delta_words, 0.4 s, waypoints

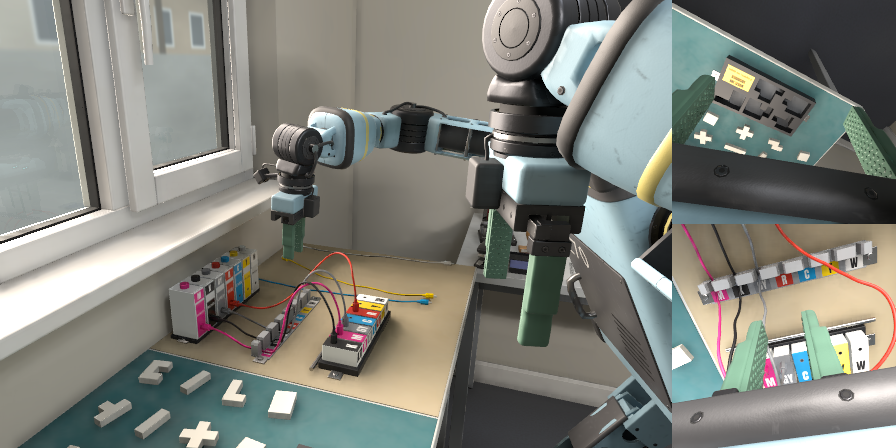R -81 351 911, -6 100 4, 35 -1 94, 30. L 152 185 382, -1 100 0, -7 0 -100, 110. Base. Camera 526, 0 31 95, 100 -1 0

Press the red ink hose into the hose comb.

R left 19 down 17 away 6 tipright 1 L right 0 tipaway 0 B499500500
